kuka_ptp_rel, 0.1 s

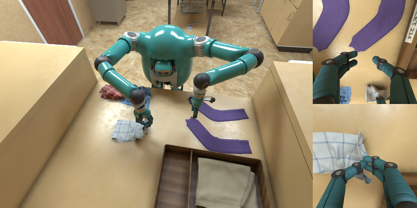R joints 107 37 -83 75 102 -81 -38, 539 -26 91, -2 7 -100, -12 99 7, 0, tips 0 -4 142, 12 4 144, -12 6 145. L joints 104 76 -79 110 -77 87 57, 449 238 145, 0 0 -100, 100 0 0, 35, tips 0 27 146, 12 -25 146, -12 -25 146. Torso joints 459. Base. Camera 1015 179 878, -62 -17 -77, -21 98 -5

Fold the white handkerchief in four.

R: PTP_REL {A1 -0.32, A2 -1.42, A3 -0.24, A4 -0.85, A5 -0.29, A6 0.85, A7 0.37}
L: GRIP(35.3)
